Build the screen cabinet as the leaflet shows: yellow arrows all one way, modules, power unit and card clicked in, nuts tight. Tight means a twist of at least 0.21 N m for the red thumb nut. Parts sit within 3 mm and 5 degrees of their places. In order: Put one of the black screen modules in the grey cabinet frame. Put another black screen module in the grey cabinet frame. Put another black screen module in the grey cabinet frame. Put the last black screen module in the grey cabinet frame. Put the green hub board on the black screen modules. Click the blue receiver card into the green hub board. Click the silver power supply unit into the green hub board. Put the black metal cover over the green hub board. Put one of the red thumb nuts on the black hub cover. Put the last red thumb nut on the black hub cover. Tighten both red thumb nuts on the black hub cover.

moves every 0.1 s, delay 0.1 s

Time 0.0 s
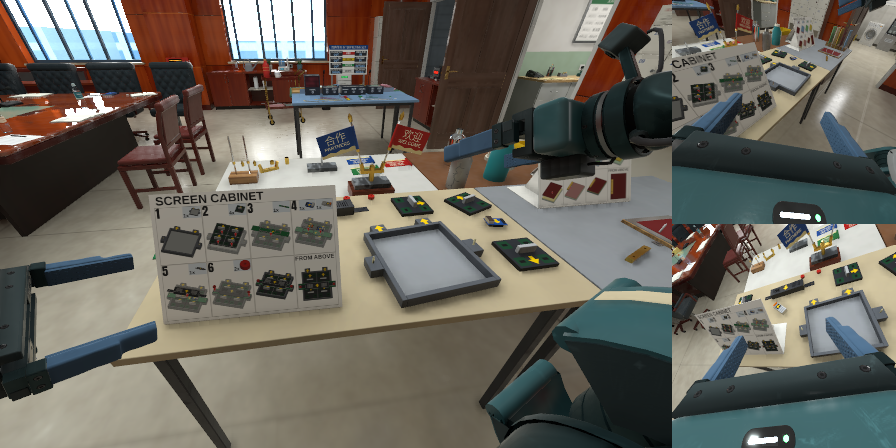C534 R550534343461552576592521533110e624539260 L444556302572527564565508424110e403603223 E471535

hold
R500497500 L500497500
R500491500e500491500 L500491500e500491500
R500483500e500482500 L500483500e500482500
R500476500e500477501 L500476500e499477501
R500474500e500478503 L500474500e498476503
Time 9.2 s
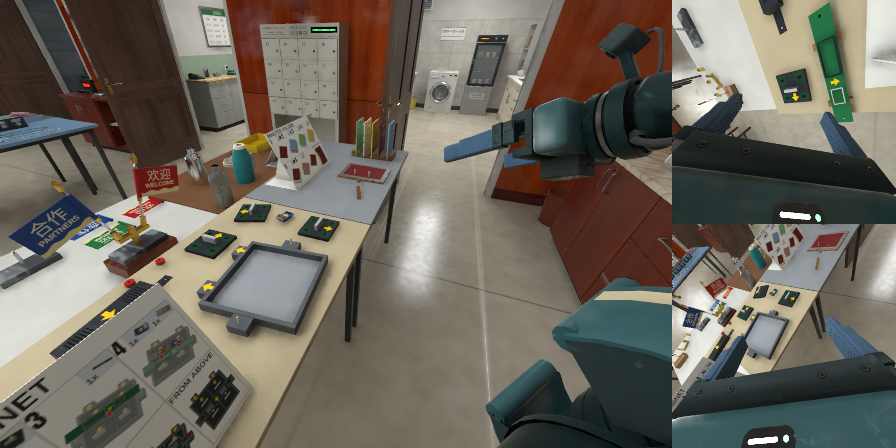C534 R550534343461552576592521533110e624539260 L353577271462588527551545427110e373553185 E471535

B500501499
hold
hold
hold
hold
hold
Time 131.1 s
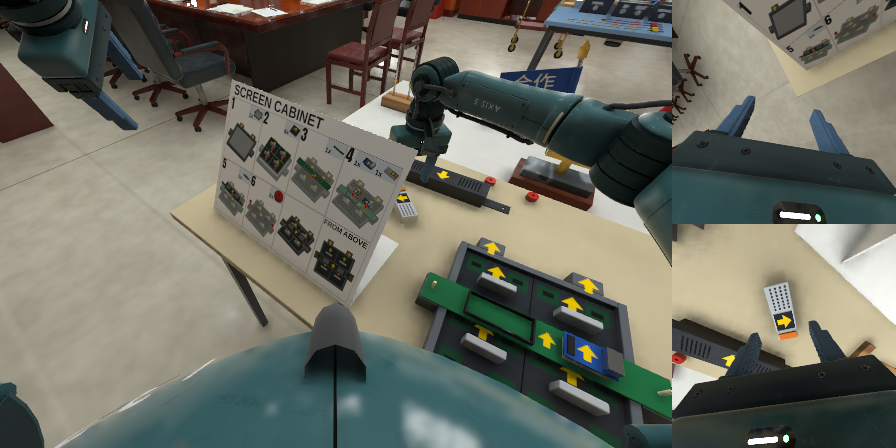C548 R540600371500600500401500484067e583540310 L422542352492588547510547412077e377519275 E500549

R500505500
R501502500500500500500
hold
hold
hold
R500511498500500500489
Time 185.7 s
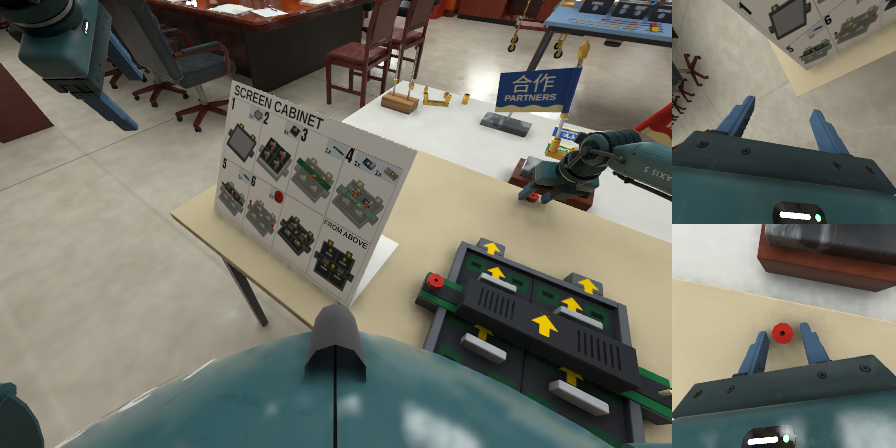C548 R625619377508592538598501478044e618547284 L422542352492588547510547412077e377519275 E500549

hold
R500501500500500500460
R500501500500500500460
R499501501500500500461
hold
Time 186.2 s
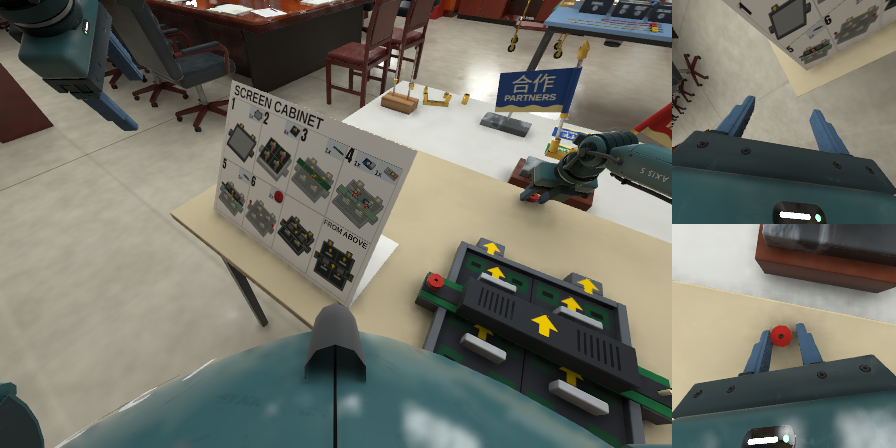C548 R626619377508592538597500478029e617547284 L422542352492588547510547412077e377519275 E500549

hold
R500501500
hold
hold
R500489500
R500475499500499500500
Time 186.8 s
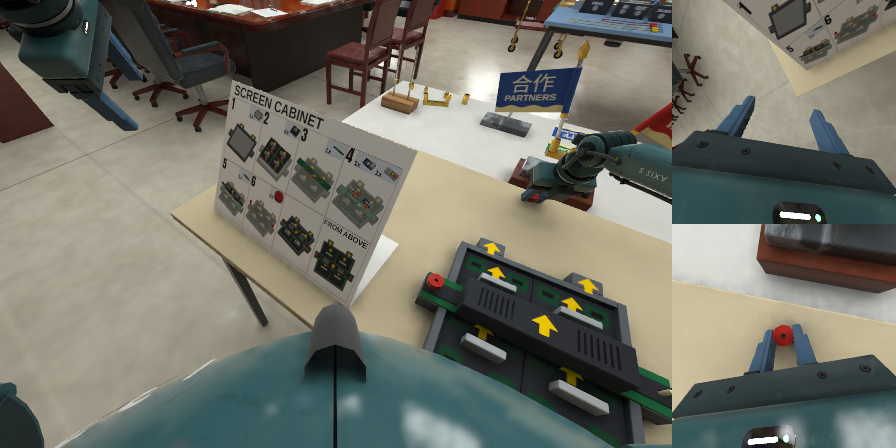C548 R625619377508592538597500478025e617547284 L422542352492588547510547412077e377519275 E500549

R497458498500495500500
R491450493500490500500
R477454483500485500500
R463467472500481500500
R454482465500479500500e516491472
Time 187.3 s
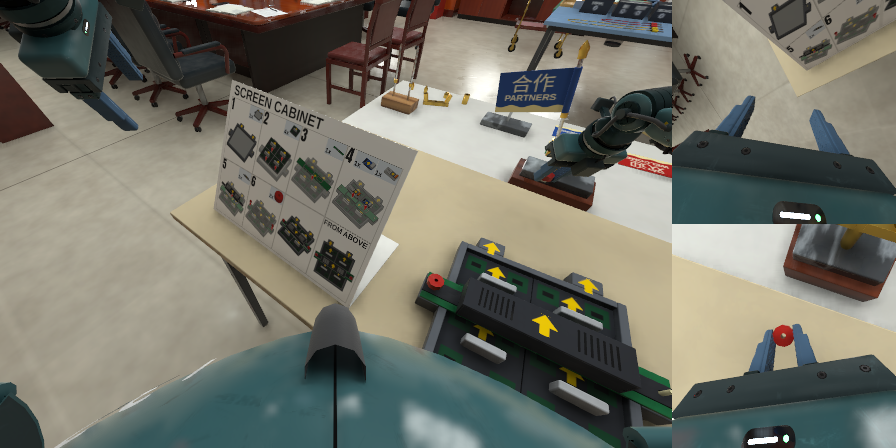C548 R618597372502592539600500494025e623539277 L422542352492588547510547412077e377519275 E500549

R450493461499478501500e513495473
R448498460499480501500e511497477
R448499460499484500500
R448499461499491500500
R449499462
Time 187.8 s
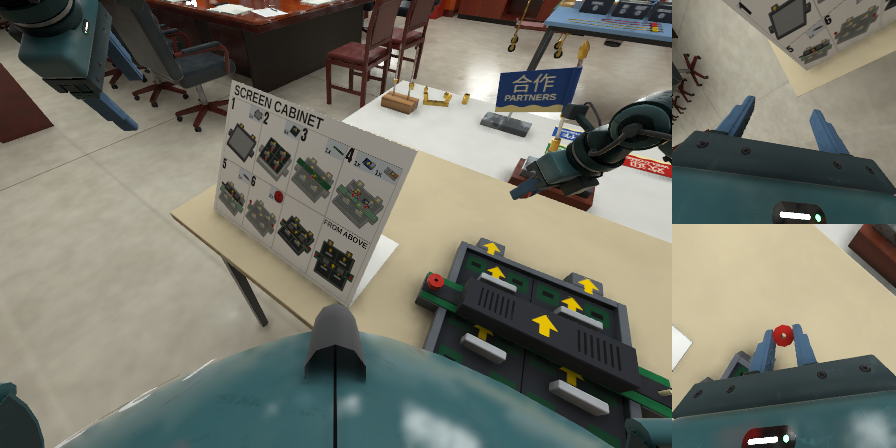C548 R591593351489592537596500528025e629537264 L422542352492588546510547412077e377519275 E500549

R454499464
R459499467
R466500473
R474500481
R486500490
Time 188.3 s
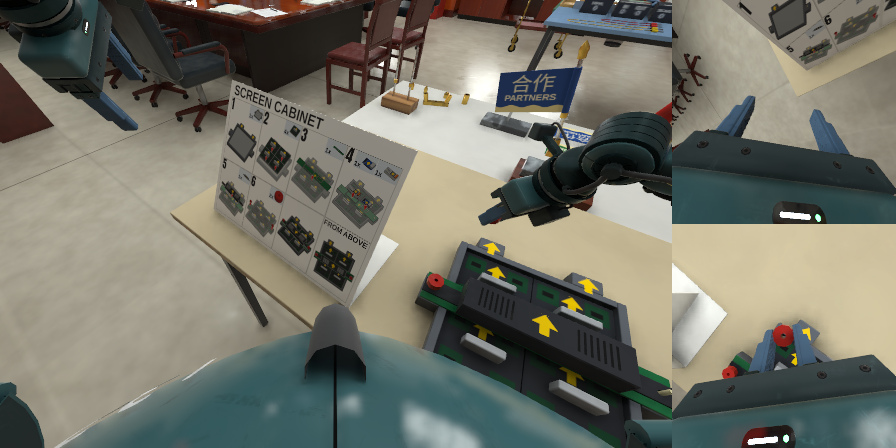C548 R570592334488592537596501529025e630537261 L422542352492588547510547412077e377519275 E500549

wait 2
R500500500
hold
L500499501
L501499501
hold
